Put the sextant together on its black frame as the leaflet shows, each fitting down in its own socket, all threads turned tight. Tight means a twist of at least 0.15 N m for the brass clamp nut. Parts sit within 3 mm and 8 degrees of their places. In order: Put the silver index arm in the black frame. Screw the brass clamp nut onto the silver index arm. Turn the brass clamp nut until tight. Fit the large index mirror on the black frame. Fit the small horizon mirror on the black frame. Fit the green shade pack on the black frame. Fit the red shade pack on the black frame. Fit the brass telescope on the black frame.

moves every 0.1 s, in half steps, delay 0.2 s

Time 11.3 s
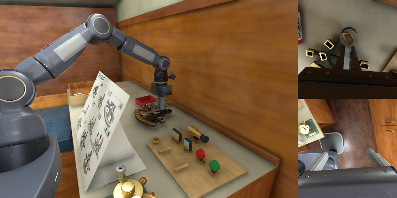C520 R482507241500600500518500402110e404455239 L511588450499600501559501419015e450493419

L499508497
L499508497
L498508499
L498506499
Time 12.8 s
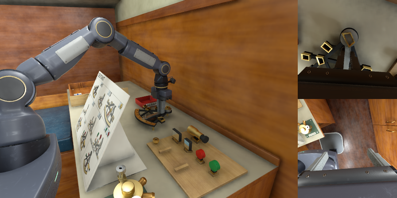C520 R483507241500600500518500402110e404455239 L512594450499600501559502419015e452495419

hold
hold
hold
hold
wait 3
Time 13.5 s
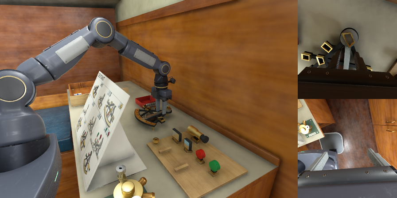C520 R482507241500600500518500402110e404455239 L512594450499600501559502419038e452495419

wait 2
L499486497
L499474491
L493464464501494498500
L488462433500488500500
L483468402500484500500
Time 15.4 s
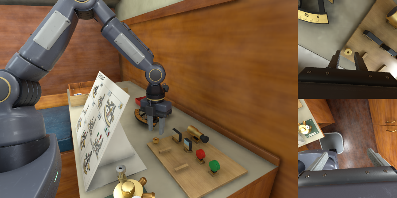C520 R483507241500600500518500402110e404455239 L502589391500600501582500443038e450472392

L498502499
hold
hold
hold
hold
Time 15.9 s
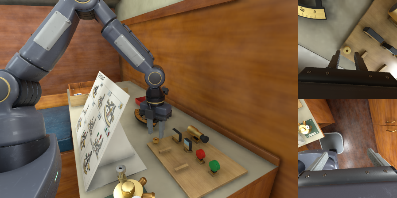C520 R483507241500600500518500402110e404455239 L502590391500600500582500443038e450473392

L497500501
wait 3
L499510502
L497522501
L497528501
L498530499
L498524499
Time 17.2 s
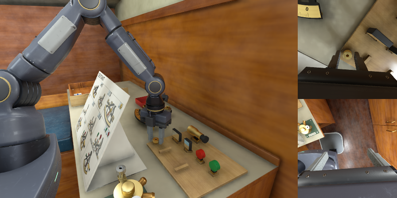C520 R483507241500600500518500402110e404455239 L502598391500600500582500443038e455477392

hold
L498498499500500500462
hold
hold
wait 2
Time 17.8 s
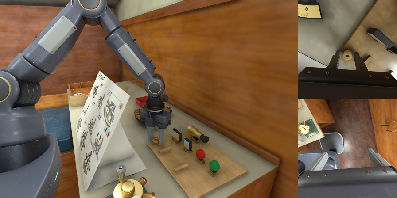C520 R483507241500600500518500402110e404455239 L502598391500600500582500443037e455477392

hold
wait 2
L500484500
L499468502498496499500
L496452511498478499500
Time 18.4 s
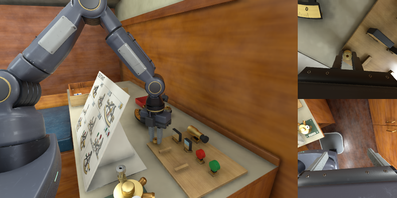C520 R483507241500600500518500402110e404455239 L502598391500600500582500443024e455477392

L492446525500456500500
L488450538500434500500e468474500
L487464546500420500500e476482503
L485476552500412500500
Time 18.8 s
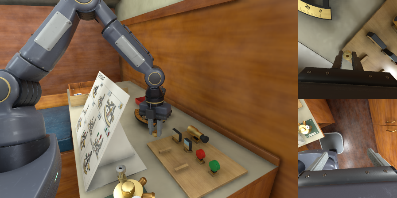C520 R482507241500600500518500402110e404455239 L501588394500600500592500462024e448471392

L486484550500412500500
L486486550500412500500
L489488549500412500500
L488492551500412500500
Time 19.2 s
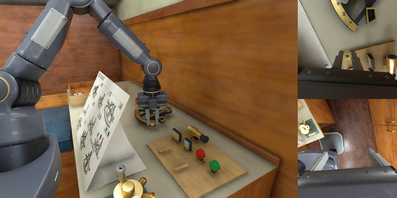C520 R483507241500600500518500402110e404455239 L499584404500600500599500516024e446469392

L486496550502414501500
L486498550502412501500
L487498548500414500500
L487498548500414500500
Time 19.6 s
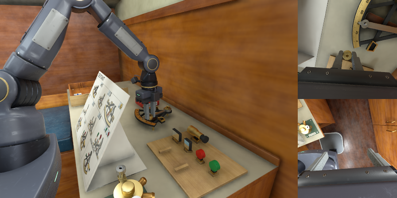C520 R483507241500600500518500402110e404455239 L497582414500600500569500572024e446469391

L487502548500416500500
L488504544500420500500
L488504543500426500500
L490506537502436501500
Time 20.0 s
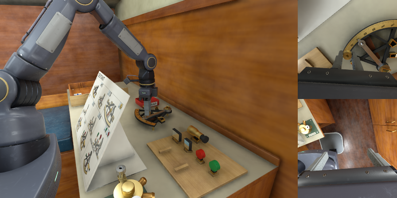C520 R483507241500600500518500402110e404455239 L494583425500600500506500600024e449471390

L490506530502446501500e510512507
L492508525500456500500e508512509
L493508521501466498500
L496510513501476498500
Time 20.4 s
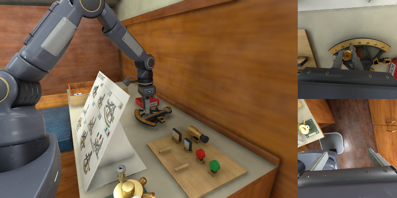C520 R483507241500600500518500402110e404455239 L493584432499600500466500594024e452473390

L496510507500486500500
L497506503500492500500
hold
hold
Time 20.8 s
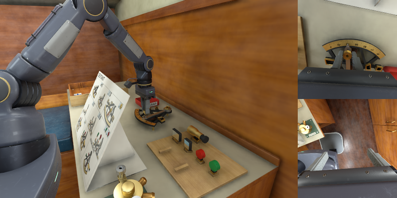C520 R482507241500600500518500402110e404455239 L492587436500600500448500585024e454476392

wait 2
L498500499
L498504499
L498508499
L498508499
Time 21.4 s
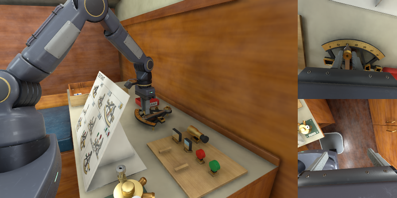C520 R482507241500600500518500402110e404455239 L492587436500600500447500585024e454476392

L498506499
L499506497
L499508497
L498508499
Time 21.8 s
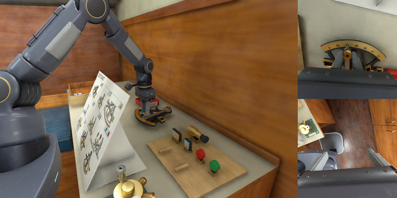C520 R483507241500600500518500402110e404455239 L492589436500600500447500585024e454476392

L498506499
L498498499
hold
hold
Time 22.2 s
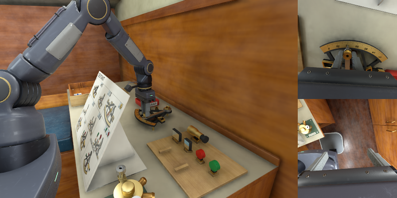C520 R483507241500600500518500402110e404455239 L492590435500600500447500585024e455477392

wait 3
L498498499500508500500
L498498499500548500500
L498498499500592500500
L498498499500614500500
L498498499500620500500
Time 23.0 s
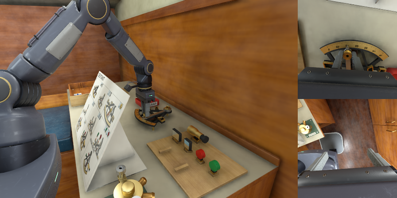C520 R483507241500600500518500402110e404455239 L492590435500600500467500595024e453477395

L498498499500620500500
L498498499500620500500
L498498499500618500500
L498498499500618500500
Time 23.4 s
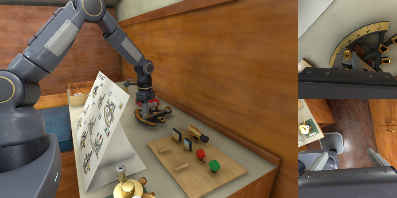C520 R482507241500600500518500402110e404455239 L492590435500600500541500591024e449476400

L498498499500620500500
L498498499500620500500
L500498500500616500500
L500498500500618500500
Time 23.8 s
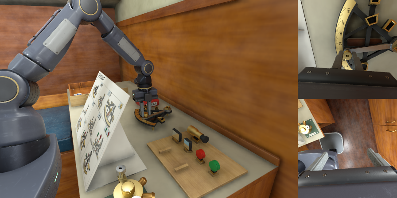C520 R482507241500600500518500402110e404455239 L492590435500600500598500518024e443476408

L500498500500618500500e476508534
L500498500500618500500
L500498500498620499500
L500498500500620500500
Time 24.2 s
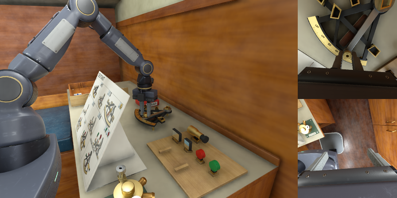C520 R482507241500600500518500402110e404455239 L492590435500600500584500446024e440477412

L500498500500620500500
L500498500498618499500
L500498500499618497500
L500498500501618498500
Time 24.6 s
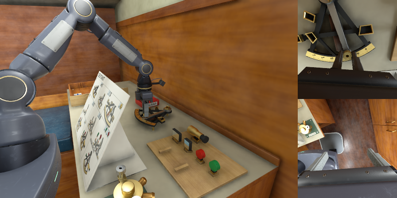C520 R482507241500600500518500402110e404455239 L492590435499600500513500401024e436479418

L500498500500620500500
L500498500500620500500
L500496500498618499500
L500496500498620499500
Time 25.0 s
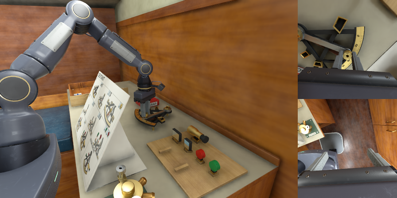C520 R482507241500600500518500402110e404455239 L492590435499600500426500433024e432483424

L498498499501618498500
L498498499501616498500
L498496499500618500500e482522524
L498496499500620500500
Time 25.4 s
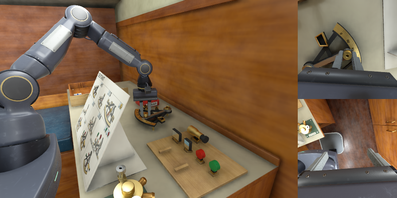C520 R483507241500600500518500402110e404455239 L492590435500600500401500512024e429485428

L498496499498618499500
L500496500498612499500
L498496499500570500500
L498498499500528500500
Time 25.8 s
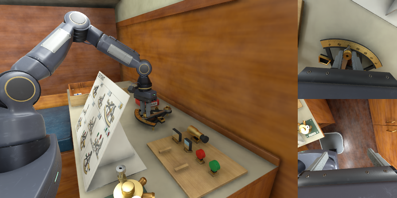C520 R482507241500600500518500402110e404455239 L492590436500600500444500583024e425490433

hold
hold
L500496500500500500510
hold
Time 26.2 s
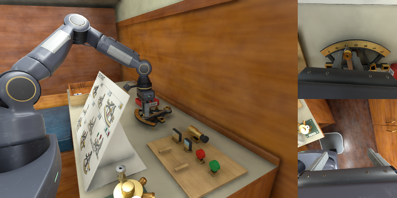C520 R482507241500600500518500402110e404455239 L492590436500600500464500593024e425490433

hold
hold
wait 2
L497500497500492500500
L497500497500452500500
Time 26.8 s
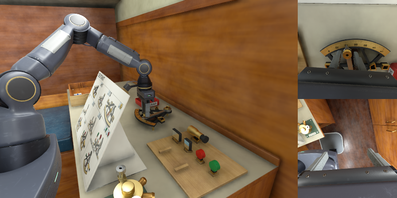C520 R483507241500600500518500402110e404455239 L492590436500600500464500593034e425490433

L499498497500408500500
L499498497500388500500
L498498499500380500500
L498498499500384500500
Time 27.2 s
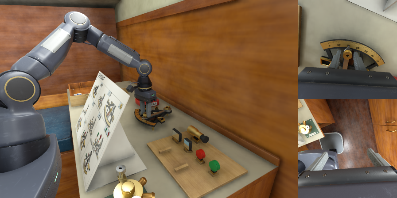C520 R482507241500600500518500402110e404455239 L492590435500600500420500560034e427488430

L498498499500382500500e511486485
L498498499500382500500
L498498499502380501500
L498498499502380501500
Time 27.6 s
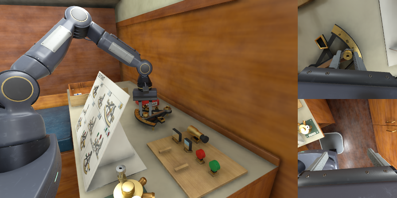C520 R483507241500600500518500402110e404455239 L492590435500600499400500491034e429485427

L498498499500380500500
L498498499500382500500
L498498499500382500500
L498498499500382500500
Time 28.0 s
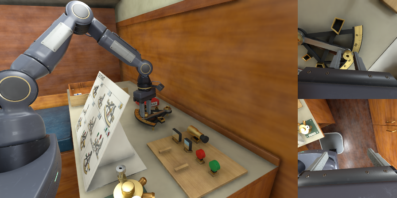C520 R482507241500600500518500402110e404455239 L492590436500600500452500412034e433481422

L498498499500384500500
L498498499500380500500
L498498499500380500500e515492480
L498498499500382500500
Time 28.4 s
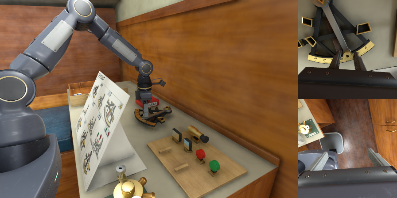C520 R482507241500600500518500402110e404455239 L492590436500600500525500403034e436479418

L498500499500382500500
L499500497500380500500
L499498497500382500500
L498498499500382500500
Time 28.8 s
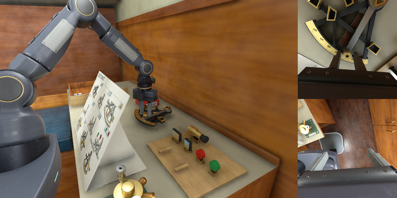C520 R482507241500600500518500402110e404455239 L492590436500600500590500456034e440477413

L498498499500382500500
L498498499500384500500
L498498499500380500500
L498500499500382500500
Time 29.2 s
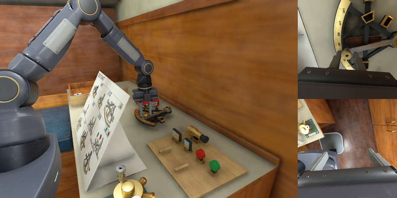C520 R482507241500600500518500402110e404455239 L492590436500600500592500539034e444476407

L498500499500382500500e521502473
L498498499500382500500
L498498499500380500500
L499500497500384500500
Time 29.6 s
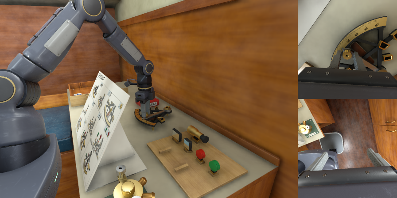C520 R483507241500600500518500402110e404455239 L492590436500600500530500596034e449476400

L498498499500390500500
L498498499500430500500
L498498499500472500500
hold
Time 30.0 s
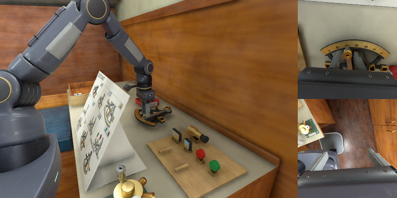C520 R483507241500600500518500402110e404455239 L492590435500600500450501586034e455477392

hold
hold
hold
L498498499500500500467
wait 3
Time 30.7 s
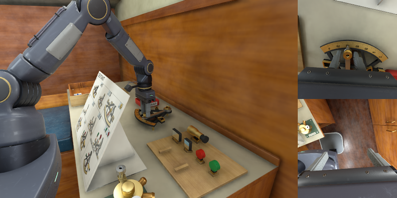C520 R483507241500600500518500402110e404455239 L492590435500600500448500585034e455477392

hold
hold
L498500499500526500500
L498500499500572500500
L498500499500606500500
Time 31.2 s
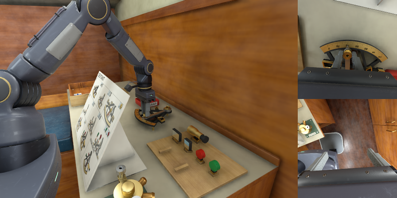C520 R482507241500600500518500402110e404455239 L492590436500600500449500586024e455477393

L498500499500616500500
L498500499500618500500e473496540
L498500499500616500500
L498500499500620500500
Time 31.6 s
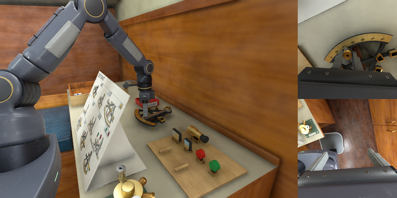C520 R482507241500600500518500402110e404455239 L492590435500600500521500598024e450476399

L498500499498616499500
L500500500498616499500
L500500500498618499500
L500498500500618500500
